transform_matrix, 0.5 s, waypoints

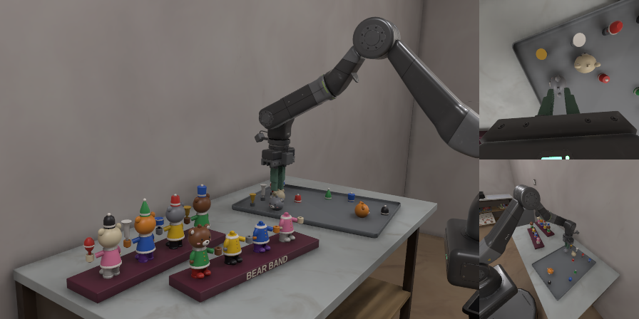R 663 -142 81, 0 0 -100, -36 -93 0, 20. Base. Camera 254 1192 458, 37 -91 -21, -93 -38 2
matrix: 0.933 -0.360 -0.002 0.663 -0.360 -0.933 0.001 -0.142 -0.002 0.000 -1.000 0.081; gripper: 0.020
base: 0.000 0.000 0.000

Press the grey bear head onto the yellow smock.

matrix: 0.933 -0.361 -0.001 0.663 -0.361 -0.933 0.000 -0.140 -0.001 0.001 -1.000 0.081
